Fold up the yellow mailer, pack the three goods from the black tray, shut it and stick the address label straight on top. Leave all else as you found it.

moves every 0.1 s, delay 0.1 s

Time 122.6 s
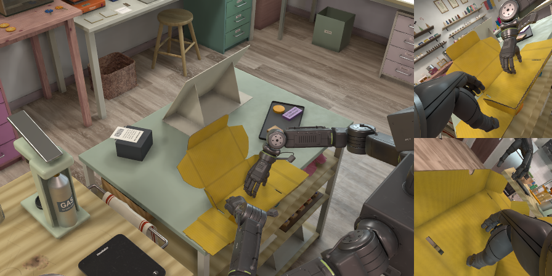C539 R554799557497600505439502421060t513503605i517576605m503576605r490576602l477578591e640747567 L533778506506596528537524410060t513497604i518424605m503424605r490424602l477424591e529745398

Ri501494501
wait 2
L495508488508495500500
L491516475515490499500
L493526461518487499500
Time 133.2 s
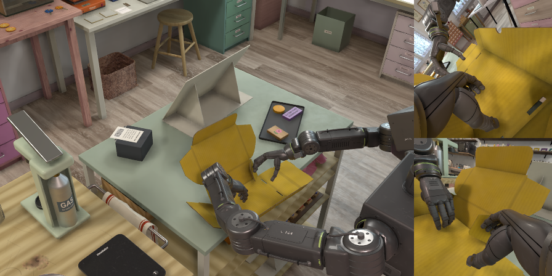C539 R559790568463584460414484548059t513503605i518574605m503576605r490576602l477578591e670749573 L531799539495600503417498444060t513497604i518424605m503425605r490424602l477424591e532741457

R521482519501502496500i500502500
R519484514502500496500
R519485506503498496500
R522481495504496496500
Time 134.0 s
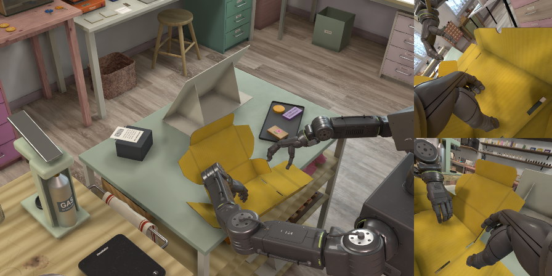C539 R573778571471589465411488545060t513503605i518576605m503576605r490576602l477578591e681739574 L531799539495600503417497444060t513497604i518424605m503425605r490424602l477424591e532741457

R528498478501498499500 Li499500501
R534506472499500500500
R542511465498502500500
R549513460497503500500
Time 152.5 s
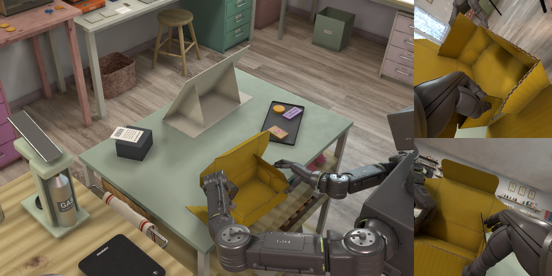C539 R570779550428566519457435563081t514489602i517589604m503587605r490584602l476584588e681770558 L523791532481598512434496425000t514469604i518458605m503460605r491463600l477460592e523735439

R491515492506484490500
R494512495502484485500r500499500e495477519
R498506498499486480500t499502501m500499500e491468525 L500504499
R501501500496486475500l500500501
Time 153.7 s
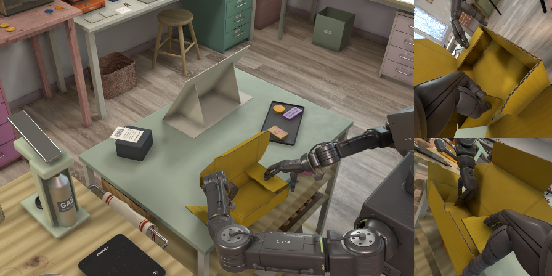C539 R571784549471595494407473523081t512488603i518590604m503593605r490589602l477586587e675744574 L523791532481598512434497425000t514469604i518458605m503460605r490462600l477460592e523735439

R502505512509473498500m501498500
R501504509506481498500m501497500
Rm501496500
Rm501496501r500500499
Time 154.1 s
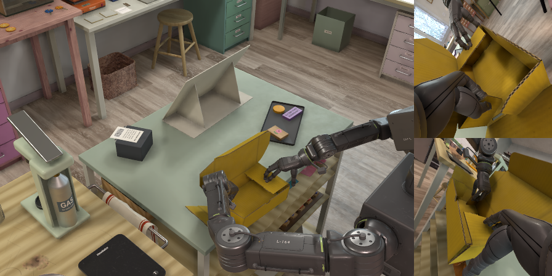C539 R572786553475597495403475493081t512488603i518590604m503593604r490591602l477586587e676737576 L523791532482598512435497425000t513468604i518458605m503460605r490462601l477460592e523735439

hold
Rm500496501
Rm500495501
hold
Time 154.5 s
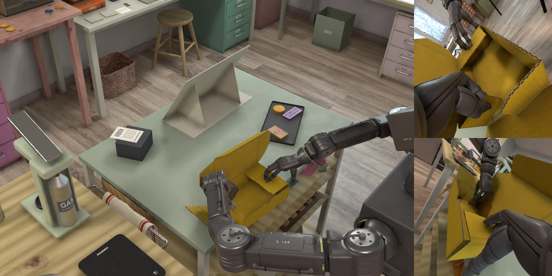C539 R572786553476597495404475489081t512488603i518590604m504593604r490591601l477586587e676736576 L523791532482598512434497425000t513468604i518458605m503460605r490462601l477460592e523735439

Ri500501499r500500501 Lt499472485i497524486m501502499r500502499
Rm500495502
R499501500500499500500t500505502i500496501m500494502r500497501l500495503
R496501501501497500500i500495501m500495501r500495500
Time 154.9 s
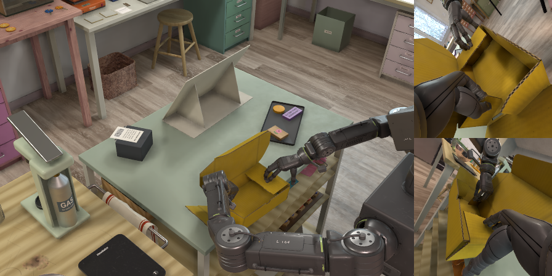C539 R572786554476597495404475489081t512488603i518588604m504591604r490591602l477586587e676736576 L523791532482598512434497425000t513468604i518458605m504460605r490462601l477460592e523735439

R493501503501495500500i500496500m500494500r500495500
R491500504501494499500t500504501i500498500m500495500r500495500l500496502
R491501505500494499500t500506500i500500499m500495500r500495500l500496502
R491500505500494499500i500501499m500494500r500495500l500496502e487492502 Lr501503498
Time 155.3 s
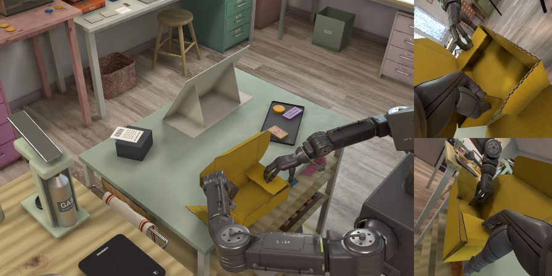C539 R570786554476597495404475485077t513493604i518581607m504586605r490585602l477580590e674735576 L523791532481598512434497425000t513468604i518458605m504460605r490462601l477460592e523735439

R490500505500494500500t500504499i500503498m500495500r500495500l500496501
R490500505501494500500t500504500i500503498m500495500r500495500l500495501
R490501505501494500500t500506500i500508498m500494500r500495500l500495500
R490501505501494500500t500506500r500495500l499498499
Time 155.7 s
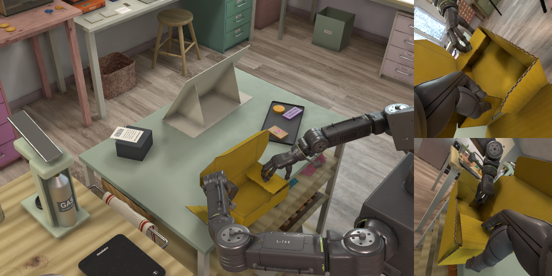C539 R567785556476597493405475479067t513500604i518579607m504580605r490579602l478573592e671733577 L523791532482598512434497425000t513469604i518458605m504460605r490463600l477460592e523735439

R490500505501493500500t500505500m499494501r500495500 Lm500502500r500502499
R490500505501493499500t500501500m499495501r500495500
R491501505501493499500m500495501r500495500l500498499
R491503503501492497500m500495500r500495500l500495500
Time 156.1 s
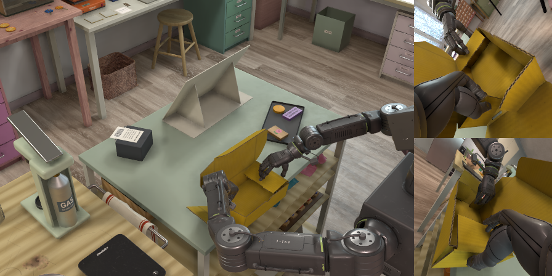C539 R564785558476597493407475472066t513502604i518587605m503574605r490573602l477570592e668733577 L523791532481598512434496425000t513469604i518458605m504460605r490463600l477460592e523735439

R493507502502491494500t500503500m500495500r500495500l500494500
R495511500504489491500m500495500r500495500l500494500
R497514500505487488500m500495501r500495500l500494500
R498515499506486487500m500501500r500502500l500499501
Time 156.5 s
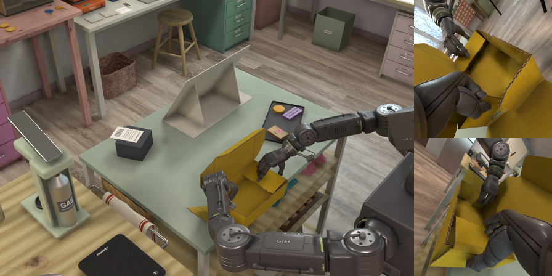C539 R562787559482598493409480463064t513501604i518587605m503568605r490567602l477564592e663734577 L523791532481598512435496424000t513469604i518458605m504460606r490463600l477460592e523735439

R499515500507487487500t500511501i500496501m500499500r500507500l500512500
R500514500507488488500t500510501e474497496 Lt499472486r501503499
R501513501507489489500e477497496
R501511501506489490500t500509500i500497501m500496500r500499500l500502500e479496496
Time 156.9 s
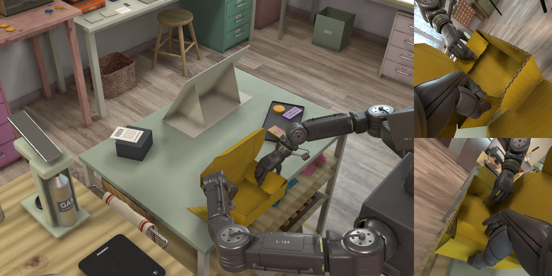C539 R562791559495600498414495449058t513505605i518584606m503568605r490571602l477571592e656734576 L523791532482598512435497424000t513469604i518458605m504460606r490463600l477460592e523735439

R502510501506490492500t500509500i500497501m500496500l500499500
R502509501505491493500t500510499i500496501
R502507501505493494500t501510499i500496500m500496499r500498500l500498500
R503507501504495495500t501510499i500495500m500495500l500498500
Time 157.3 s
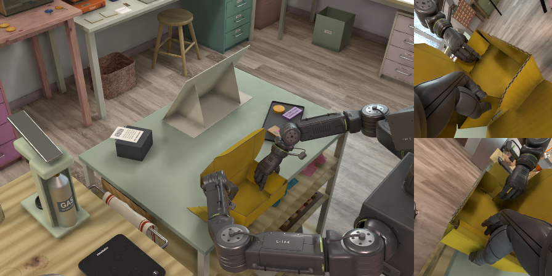C539 R563794560505600504420506440050t513511605i518580607m503566605r490571602l477572592e650733575 L523791532481598512435497424000t513469604i518458605m504460606r490463601l477460592e523735439

R503506501504496495500t500511498i500495499m500494499r500498500l500497500
R503505501t500512498i500495499m500493499r500498500l500497500
R503505501502499497500t500513498i500495500m501492499r500498500l500497500
R502504501502500498500t501513498i500495500m501492499r500498500l500496500
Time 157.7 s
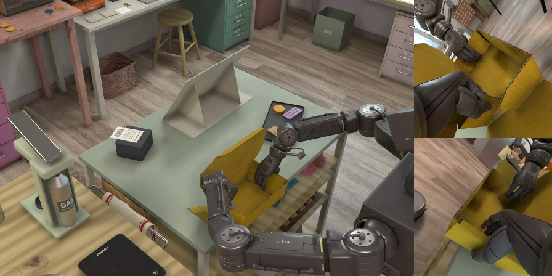C539 R564795561510599508424513437039t513517604i517574606m503562605r490569602l477569592e648732574 L523791532481598512435497424000t513469604i518458605m504460606r490463601l477460592e523735439

Rt501514497i500494499m501491498r500498500l500496500
R501502500501500499500t501515497i500494499m500492498r500497500l500496500
Rt501517496i500493499m500491498l500496500
Rt501519495i500493499m500490498r500497500l500495500
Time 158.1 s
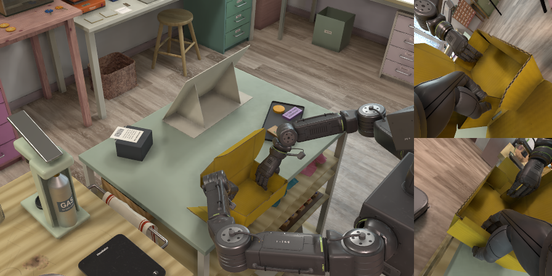C539 R565796562511599510424515437028t513521603i517567606m504557604r490566602l477565592e648732574 L523791532481598512435496424000t513469604i518458605m504460606r490463601l477460592e523735439

Rt501519494i500493499m500490498r500497500l500495500
Rt501520494i500494499m500490498r500497500l500495500
Rt501520493i500495499m500490497r500497499l500496500 Lt499472486i497525485
R499501498t501521493i500495499m500489497r500497499l500496500
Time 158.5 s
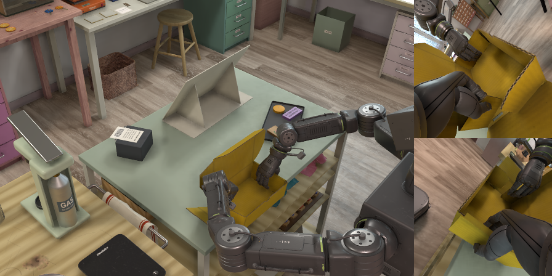C539 R565796562512599510424516436016t514527603i517558604m503552605r490563602l476559592e648732574 L522791532481598511435496424000t513469604i517458605m504460605r490464600l477460592e523735439

Rt501522492i500495499m501488496r500497500l500497500
Rt502524490i500495498m501487495l501497500
Rt502525490i500495499m501487495r500498500l501497500
Rt501524489i500496499m500487494r500497499l500497500 Lm499500500r500500501
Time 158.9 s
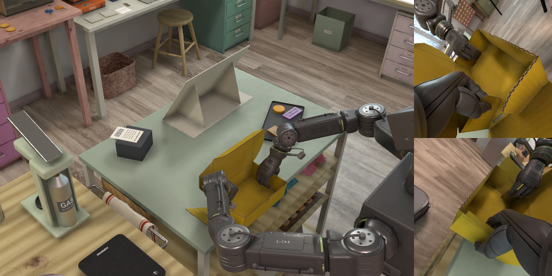C539 R565796562512599510424516436008t514530603i517552603m504549605r490559602l477555592e648732574 L522791532481598511435496424000t513469604i517458605m504461605r490465600l477460592e523735439

Rt502525488i500496499m500486493r500497499
Rt502526488i500497499m501485493l500498500
Rr500498500
Rt503527487m503484492
